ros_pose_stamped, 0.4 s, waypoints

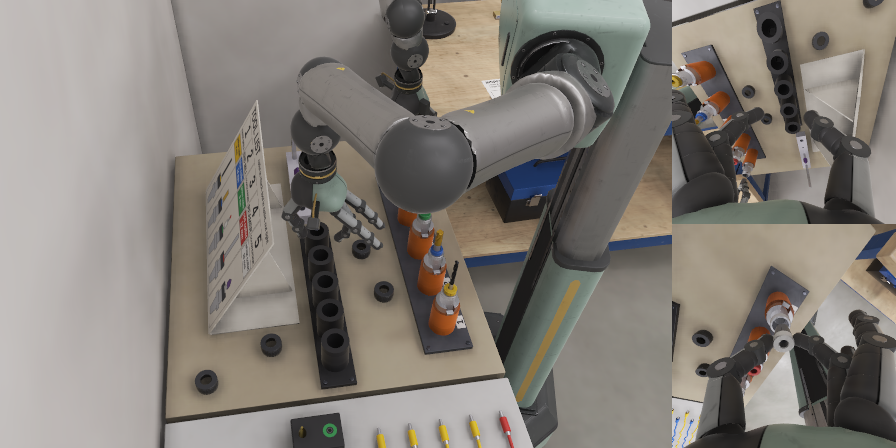R 286 -121 1035, -6 -5 -100, -61 -79 7, 19, tips 0 -20 144, 23 78 145, 0 17 145, -23 78 145. L 416 281 1135, -2 -1 -100, 100 0 -2, 46, tips 0 33 145, 23 -103 129, 0 -31 147, -23 -102 129. Base. Camera 289 984 1951, 9 -66 -74, -99 -15 1
right_pose: {position: {x: 0.2855, y: -0.1211, z: 1.0353}, orientation: {x: 0.945, y: -0.325, z: -0.019, w: 0.033}}
right_gripper: {position: 0.0193}
right_thumb: {thumb_x: 0.0000, thumb_y: -0.0201, thumb_z: 0.1440}
right_index: {index_x: 0.0230, index_y: 0.0781, index_z: 0.1447}
right_middle: {middle_x: 0.0000, middle_y: 0.0170, middle_z: 0.1453}
right_ring: {ring_x: -0.0230, ring_y: 0.0780, ring_z: 0.1449}
left_pose: {position: {x: 0.4162, y: 0.2814, z: 1.1354}, orientation: {x: -0.708, y: -0.706, z: 0.008, w: 0.004}}
left_gripper: {position: 0.0462}
left_thumb: {thumb_x: 0.0000, thumb_y: 0.0327, thumb_z: 0.1451}
left_index: {index_x: 0.0230, index_y: -0.1027, index_z: 0.1291}
left_middle: {middle_x: 0.0000, middle_y: -0.0312, middle_z: 0.1468}
left_ring: {ring_x: -0.0230, ring_y: -0.1021, ring_z: 0.1291}
base: {forward: 0.0000, left: 0.0000, turn_left: 0.000}

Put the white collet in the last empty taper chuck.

right_pose: {position: {x: 0.2849, y: -0.1199, z: 1.0309}, orientation: {x: 0.945, y: -0.325, z: -0.011, w: 0.029}}
right_gripper: {position: 0.0045}
right_thumb: {thumb_x: 0.0000, thumb_y: -0.0098, thumb_z: 0.1406}
right_index: {index_x: 0.0230, index_y: 0.0782, index_z: 0.1446}
right_middle: {middle_x: 0.0000, middle_y: 0.0012, middle_z: 0.1393}
right_ring: {ring_x: -0.0230, ring_y: 0.0781, ring_z: 0.1448}
left_pose: {position: {x: 0.4160, y: 0.2814, z: 1.1354}, orientation: {x: -0.708, y: -0.706, z: 0.008, w: 0.004}}
left_thumb: {thumb_x: 0.0000, thumb_y: 0.0323, thumb_z: 0.1451}
left_index: {index_x: 0.0230, index_y: -0.1026, index_z: 0.1292}
left_middle: {middle_x: 0.0000, middle_y: -0.0317, middle_z: 0.1462}
left_ring: {ring_x: -0.0230, ring_y: -0.1018, ring_z: 0.1296}
base: {forward: -0.0001, left: 0.0001, turn_left: 0.000}
